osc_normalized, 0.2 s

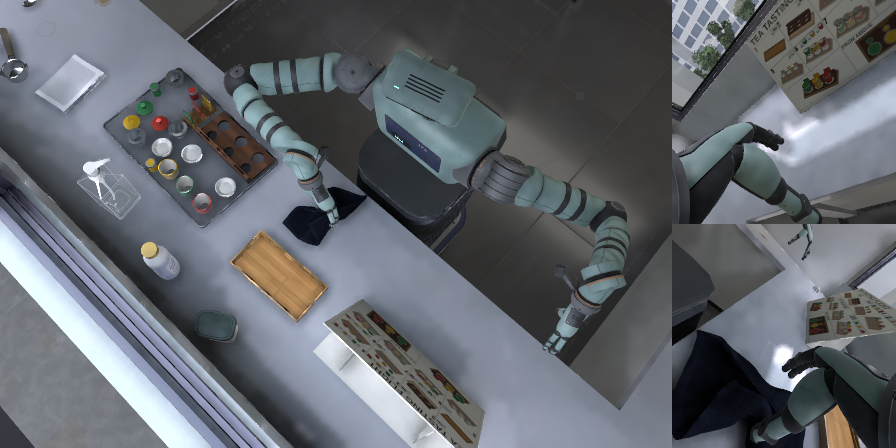R 382 -70 60, 0 0 -100, 25 97 0, 72, tips 13 -3 104, 18 81 105, 3 82 105. L 253 563 145, 0 -1 -100, -94 -34 0, 81, tips 13 10 103, 18 -89 104, 3 -89 105. Base. Camera 781 306 1479, -26 -22 -94, -68 73 2

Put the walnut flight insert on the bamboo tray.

[0.058, -0.082, 0.062, 0.015, -0.011, -0.094, -0.67, 0.000, 0.001, 0.000, 0.000, 0.004, 0.000, 0.002, 0.000, 0.000, 0.000, 0.000, 0.000, 0.000, 0.000, 0.000, -1.00, 0.000, 0.000, 0.000, 0.000, 0.000, 0.000, 0.000, 0.000, 0.000, 0.000, 0.000, 0.000]
